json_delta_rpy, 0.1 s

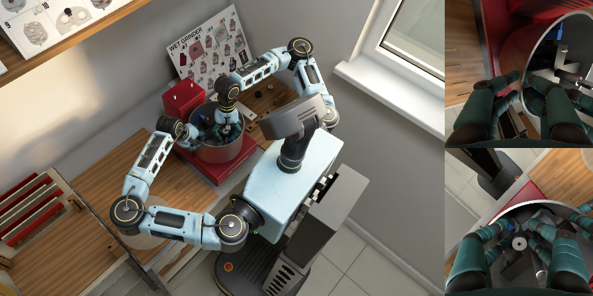R 348 -97 222, -11 13 -99, 75 66 0, 28, tips 19 -23 131, 19 22 131, -19 23 131, -19 -23 131. L 419 -10 212, -4 -46 -89, -8 -88 46, 0, tips 19 8 131, 19 -6 130, -19 -6 130, -19 8 131. Base. Camera -91 482 1311, 32 -41 -85, -78 -63 1

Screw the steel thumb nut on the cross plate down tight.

{"right": {"position": {"x": -0.9, "y": -3.3, "z": -0.5}, "rotation": {"roll": 0.2, "pitch": 0.1, "yaw": 9.9}, "grip": 0.26}}
